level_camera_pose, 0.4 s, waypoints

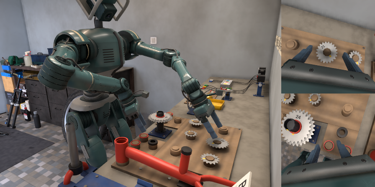R -1 396 820, 44 90 -1, -4 1 -100, 55. L 301 390 754, 47 83 -29, -51 -1 -86, 100. Base. Camera 469, -1 28 96, 100 3 0
R500599455544590499496501400055 L575598439547583471449499414100 B500500500

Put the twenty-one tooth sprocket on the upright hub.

L576609437548583471448500414100
